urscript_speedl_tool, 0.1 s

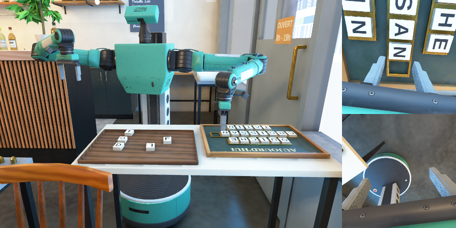R -533 175 1215, 0 100 0, -90 0 43, 110. L 236 368 995, 0 100 -1, -15 -1 -99, 51. Base. Camera 429, 0 30 95, 100 1 0

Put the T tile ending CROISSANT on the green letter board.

speedl(in_tool([0.000, 0.000, 0.000, 0.00, 0.00, 0.00]), a=5) # right
rq_move(0) # right
speedl(in_tool([-0.150, 0.028, -0.022, 0.00, -0.01, 1.07]), a=5) # left
rq_move(137) # left
set_base([0.000, 0.000, 0.00])
